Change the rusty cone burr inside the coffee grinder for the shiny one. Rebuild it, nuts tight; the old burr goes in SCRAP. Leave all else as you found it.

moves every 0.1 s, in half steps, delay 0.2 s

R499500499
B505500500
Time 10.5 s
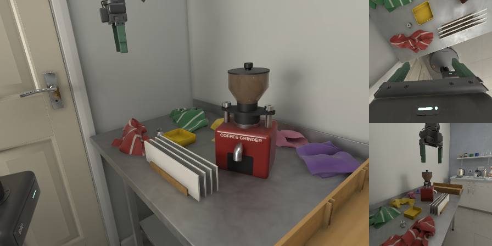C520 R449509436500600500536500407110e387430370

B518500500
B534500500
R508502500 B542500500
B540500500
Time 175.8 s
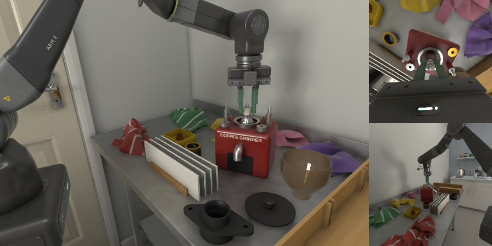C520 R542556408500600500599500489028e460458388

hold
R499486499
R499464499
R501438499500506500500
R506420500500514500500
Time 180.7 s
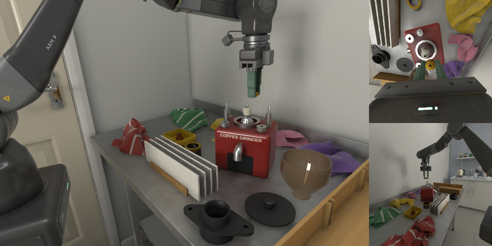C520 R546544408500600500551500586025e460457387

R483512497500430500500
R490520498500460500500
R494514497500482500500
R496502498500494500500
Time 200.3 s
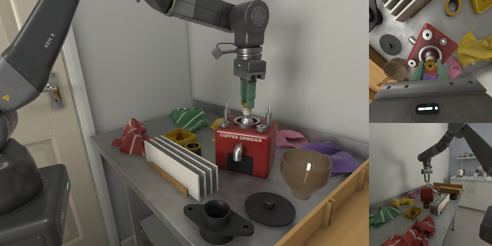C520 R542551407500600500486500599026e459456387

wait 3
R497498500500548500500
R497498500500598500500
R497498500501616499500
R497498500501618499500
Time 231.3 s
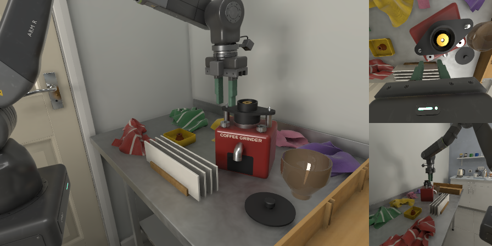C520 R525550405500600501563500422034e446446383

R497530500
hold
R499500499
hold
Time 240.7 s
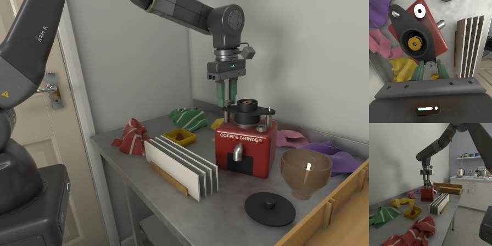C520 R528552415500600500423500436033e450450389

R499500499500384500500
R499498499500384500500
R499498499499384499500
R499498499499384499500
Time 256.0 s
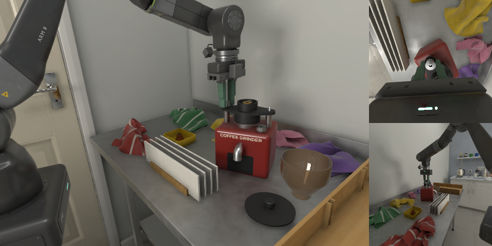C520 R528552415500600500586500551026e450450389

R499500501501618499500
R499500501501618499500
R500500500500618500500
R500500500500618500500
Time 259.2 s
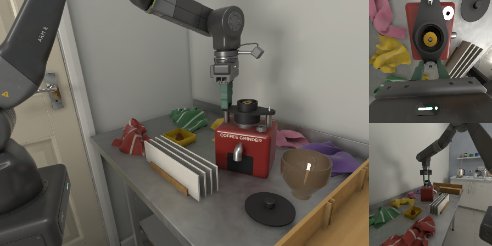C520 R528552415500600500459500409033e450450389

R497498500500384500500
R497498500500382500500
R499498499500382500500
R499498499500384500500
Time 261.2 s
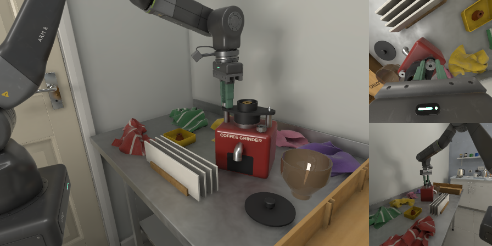C520 R528552415500600500477500597025e450450389

hold
R499498499500546500500
R499498499500592500500
R497498500500608500500
R497498500500610500500
R497498500500610500500
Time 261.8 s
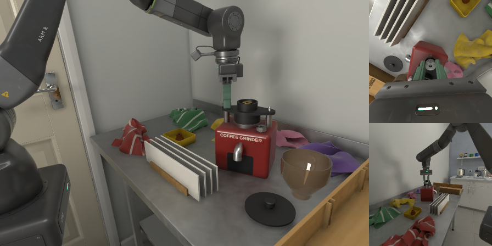C520 R528552415500600500522500598025e450450389

R497498500500608500500
R497498500500608500500
R497498500500610500500
R499498501500610500500
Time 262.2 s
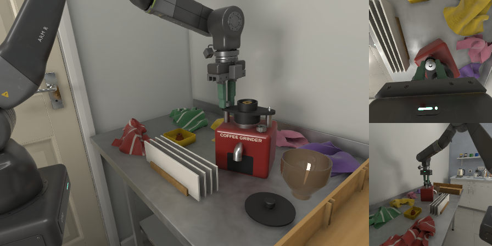C520 R528552415500600500587500550025e450450389

R499498501500610500500
R499498501501608499500
R500498500501608499500
R500498500500610500500
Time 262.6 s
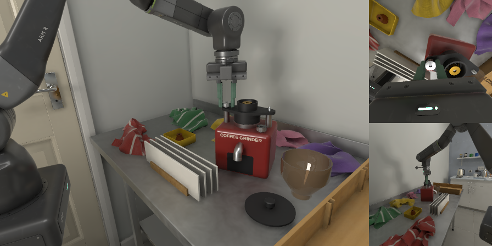C520 R528552415500600500598500479025e450450389

R500496500500610500500
R500496500501608499500
R500496500501608499500
R500496500500610500500
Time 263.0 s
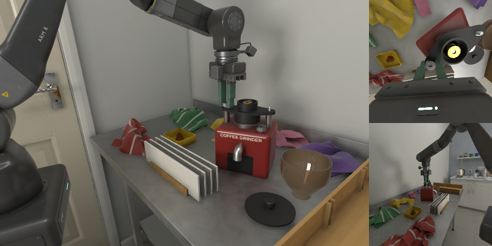C520 R528553415499600500542500409025e450450389

R500496500500610500500
R500496500500608500500
R500496500499606499500
R499496499499604499500
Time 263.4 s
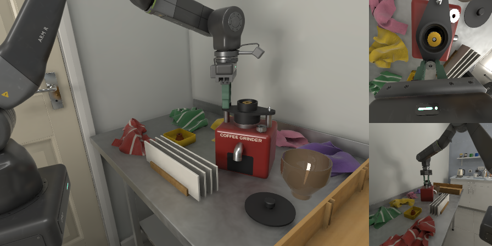C520 R528553415499600500461500408025e450450389

R499496499501600499500
R499496499501596499500
R499496499500594500500
R499498499500586500500
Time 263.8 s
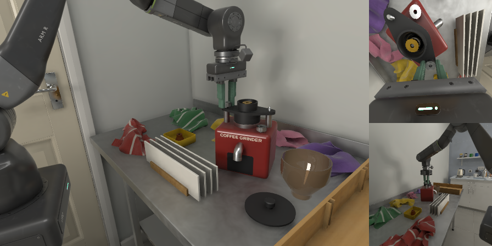C520 R528553415500600500409500459026e450450389

R499498499500578500500
R499498499500572500500
R499498499500572500500
R499498499500566500500
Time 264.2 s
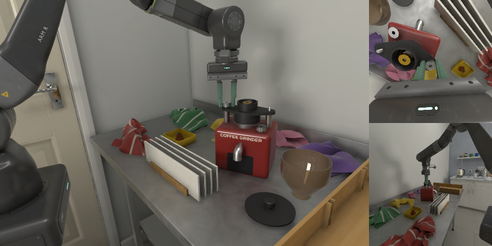C520 R528552415500600500402500520026e450450389

R499498499500556500500
R499498499500534500500
hold
hold
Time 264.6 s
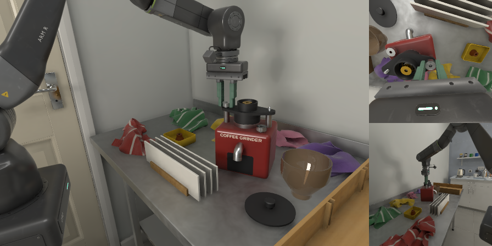C520 R528552415500600500420500559025e450450389

R499498499500522500500
R499498499500538500500
R499498499500530500500
hold
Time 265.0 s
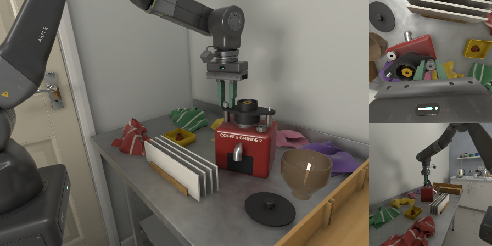C520 R528552415500600500427500568025e450450389

hold
R499498499500502500510
hold
hold
hold
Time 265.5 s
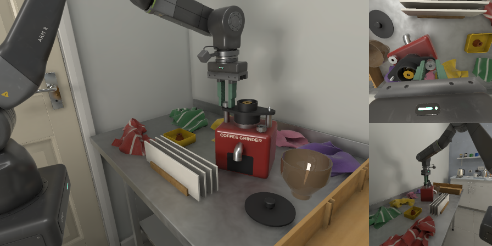C520 R528552415500600500432500574026e450450389

R497494500
R497474500
R499450499501496499500
R505434493501474499500
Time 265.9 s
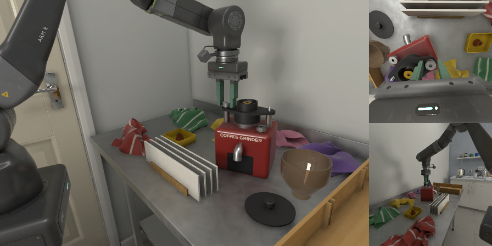C520 R528552415499600500433500574036e450450389

R508432488500448500500
R513456482500422500500
R515484478500402500500
R518500475499394499500
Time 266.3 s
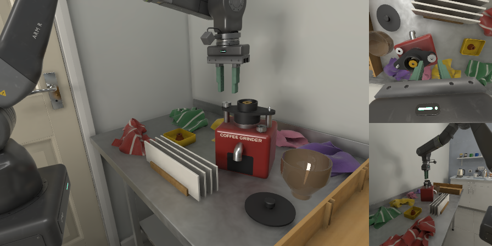C520 R529539414500600501419500559036e447447387

R518502478499392499500
R518500478500392500500
R516500477500392500500
R516502477500392500500
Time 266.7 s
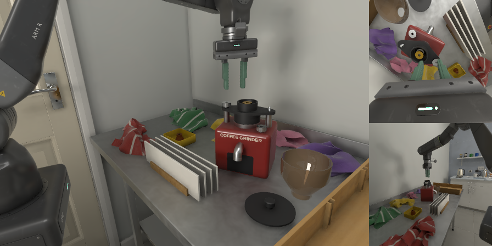C520 R533538409500600500401500486036e449448385

R516502477500392500500
R516502477500394500500
R516500477500394500500
R516500477499392499500
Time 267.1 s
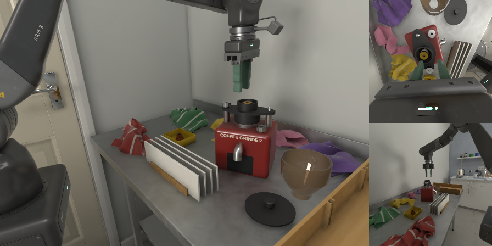C520 R537538404500600500443500418036e452449383

R518500478499392499500
R518500478500392500500
R518502478500392500500
R516502477500392500500
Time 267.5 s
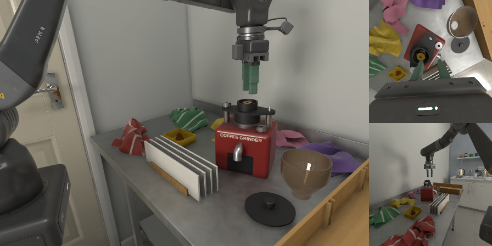C520 R542539399500600500521500402036e455451382

R515504478500394500500
R515522481500404500500
R513542482499416499500
R508558488499446499500
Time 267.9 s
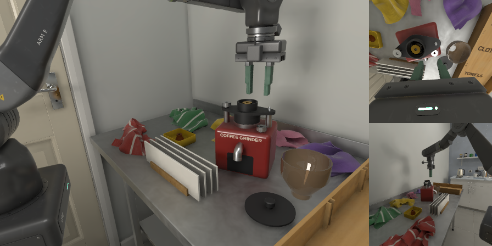C520 R546540394500600500585500448036e458453380

R502564496500474500500
R499560499
R499548499
R497526500
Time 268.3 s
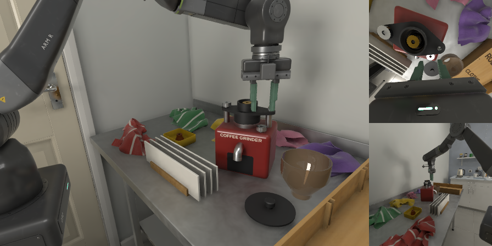C520 R548552392500600500599500489036e463457380

hold
hold
hold
R497510500
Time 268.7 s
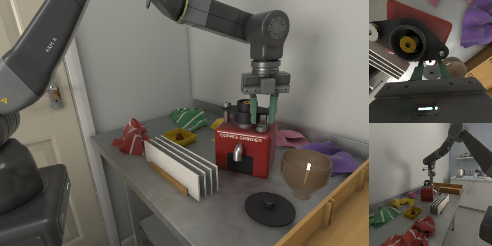C520 R548558392500600500599500489036e465459381

R499522501
R497528503
R497524500
R497512500
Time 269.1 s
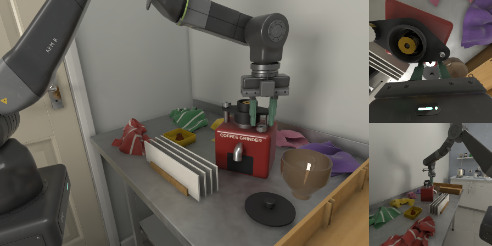C520 R548561392500600500599500489036e466460381

R497502500
hold
R499498499501500499480
hold
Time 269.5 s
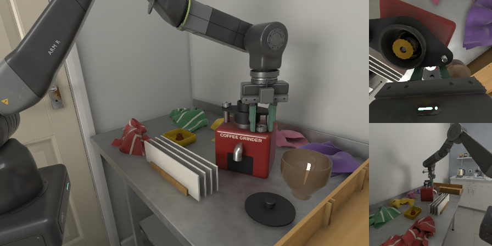C520 R548564392500600500599500489036e467462382

hold
hold
hold
hold
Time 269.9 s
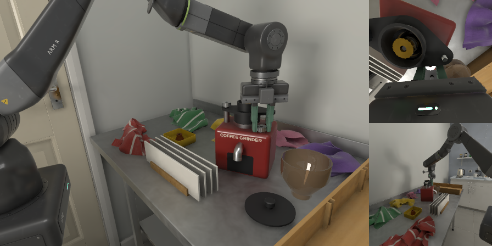C520 R548564392500600500599500489025e467461381

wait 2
R499472501
R499444501499498499500
R499422501499492499500
R500418503500480500500
R507440507500450500500
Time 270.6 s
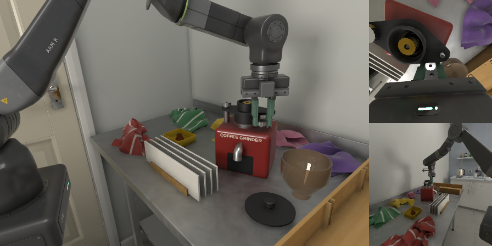C520 R548558392501600500599499490025e465459381

R511472512499420501500
R514490515499402501500
R515494516500394500500
R514496515501392499500
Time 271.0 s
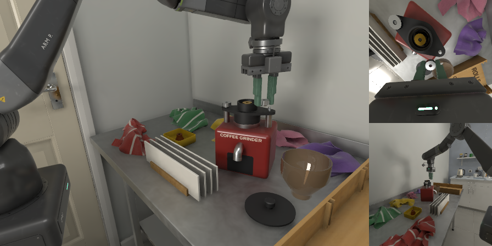C520 R549546394500600500596500526025e462457381

R514496515501394499500
R512496516500396500500
R512498516500404500500
R510508510500430500500
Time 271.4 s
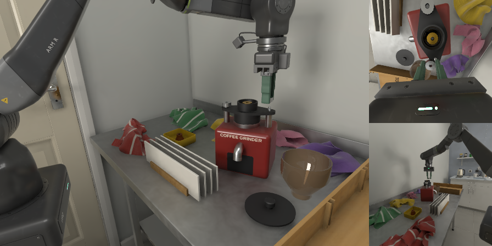C520 R553545397500600500548499588025e465460383

R504516504500460500500
R500512503501482499500
R499504501
hold
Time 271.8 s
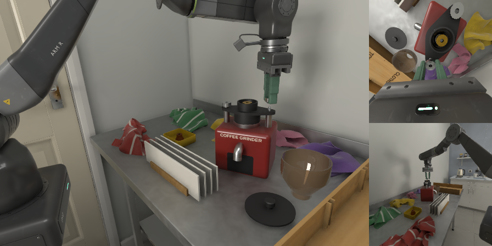C520 R555547400500600500496500600025e467463384

hold
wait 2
R497502497499500501500
R497506497
R499508499
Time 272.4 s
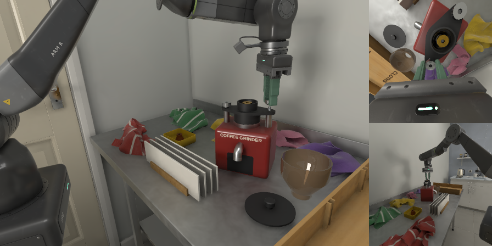C520 R555548400500600501493499600025e467463384

R497506500
R497508500
R497508500
R497508500
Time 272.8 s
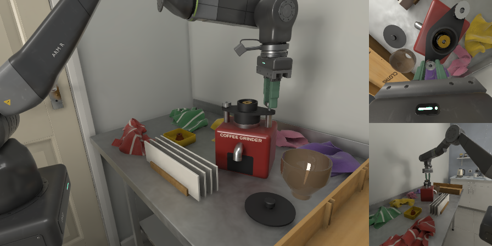C520 R555550400500600500493500600025e468464384

R499506499
R499506499
hold
R499498499
